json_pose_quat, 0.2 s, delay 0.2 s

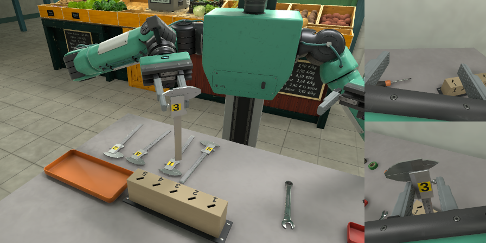R 628 -100 1168, 76 47 -44, 49 -87 -6, 35. L 567 245 1153, 84 -52 -14, -52 -85 2, 110. Camera 1086 63 1406, -82 -26 -50, -30 95 0
{"right": {"position": [0.628, -0.100, 1.168], "rotation": [0.160, -0.826, -0.201, -0.502], "gripper": 0.035}, "left": {"position": [0.567, 0.245, 1.153], "rotation": [0.183, 0.729, -0.200, 0.628], "gripper": 0.110}}

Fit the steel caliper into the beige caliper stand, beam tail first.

{"right": {"position": [0.631, -0.108, 1.141], "rotation": [0.186, -0.748, -0.234, -0.592], "gripper": 0.000}, "left": {"rotation": [0.182, 0.729, -0.200, 0.629]}}
